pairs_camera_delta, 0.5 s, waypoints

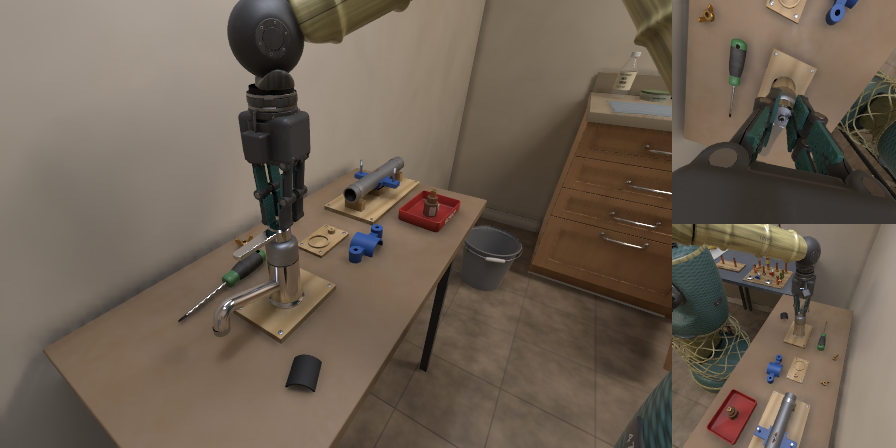R -82 -20 496, -1 85 53, 88 25 -40, 20. Camera 1199, 0 -86 -52

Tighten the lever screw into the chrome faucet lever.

position x=-11 y=+1 z=-1 rotation rx=+0.5 ry=-54.8 rz=-33.7
